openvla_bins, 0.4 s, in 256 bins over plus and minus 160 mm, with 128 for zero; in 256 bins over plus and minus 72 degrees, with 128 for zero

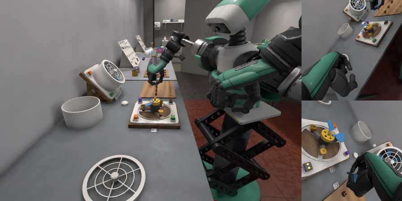R 25 -84 835, -4 84 55, -87 24 -42, 0, tips 18 35 107, 19 54 107, 7 44 66, -10 42 59, -22 41 53. L 186 29 369, 2 90 44, 87 20 -45, 4, tips 17 -33 106, 18 -60 108, 7 -43 74, -10 -40 66, -21 -39 60. Camera 1237, -1 -90 -43

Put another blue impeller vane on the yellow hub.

124 147 64 136 167 148 0 128 128 128 128 128 128 128 128 128 128 128 128 128 128 128 128 128 128 128 128 128 10 128 128 128 128 128 128 128 128 128 128 128 128 128 128 128
